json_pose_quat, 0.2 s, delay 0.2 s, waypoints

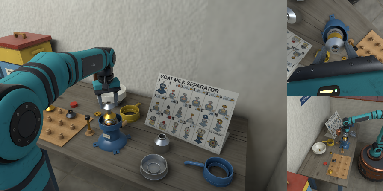R 561 142 214, 0 0 -100, -71 71 0, 57. Camera -103 -332 724, 79 35 -50, 41 -91 0
{"arm": {"position": [0.561, 0.142, 0.214], "rotation": [0.001, 0.382, -0.924, 0.001], "gripper": 0.057}}

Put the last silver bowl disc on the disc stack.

{"arm": {"position": [0.561, 0.142, 0.189], "rotation": [-0.001, 0.383, -0.924, 0.000], "gripper": 0.047}}
